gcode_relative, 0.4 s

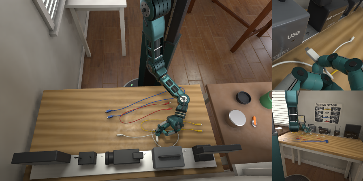R 438 270 61, 79 -41 -46, -51 -85 -14, 13, tips 0 29 104, 8 5 148, -5 3 149. Base. Camera 678 224 967, -42 -20 -89, -49 87 3

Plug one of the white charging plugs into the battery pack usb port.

G91 G1 X1.4 Y1.9 Z-2.1 A-0.6 B0.3 C0.6 S12.6
